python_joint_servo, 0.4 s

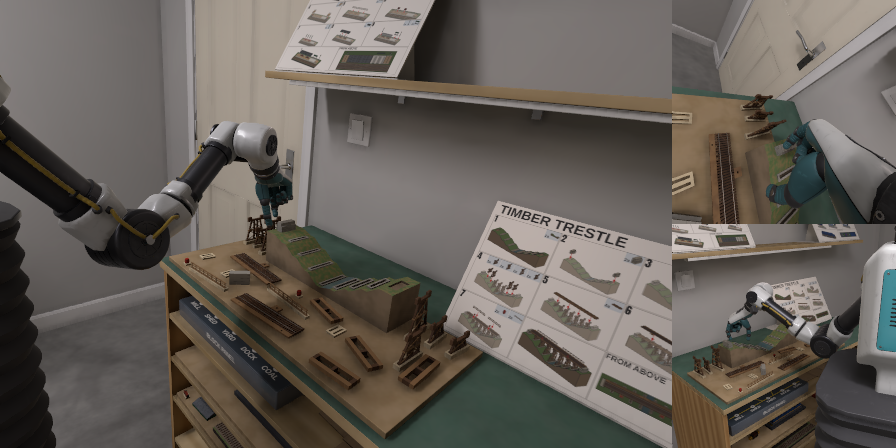R joints 32 15 92 18 -84 -19, 585 -321 149, 7 -15 -99, 95 30 2, 39, tips 15 10 125, 15 84 126, 6 44 74, -10 40 66, -22 39 59. Torso joints 410. Base. Camera -244 -770 462, 90 30 -32, 35 -93 9
arm.servo_j([0.555, 0.262, 1.604, 0.320, -1.469, -0.337])
arm.gripper.move(0.039)
arm.move_thumb(0.015, 0.010, 0.125)
arm.move_index(0.015, 0.084, 0.126)
arm.move_middle(0.006, 0.044, 0.074)
arm.move_ring(-0.010, 0.040, 0.066)
arm.move_little(-0.022, 0.039, 0.059)
torso.move(0.410)
base.move(0.000, 0.000, 0.000)

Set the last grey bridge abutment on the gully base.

arm.servo_j([0.474, 0.183, 1.694, 0.063, -1.500, -0.037])
arm.move_thumb(0.014, 0.009, 0.124)
arm.move_index(0.015, 0.083, 0.125)
arm.move_middle(0.006, 0.044, 0.075)
arm.move_ring(-0.010, 0.040, 0.065)
arm.move_little(-0.021, 0.039, 0.059)
base.move(0.000, 0.000, -0.001)
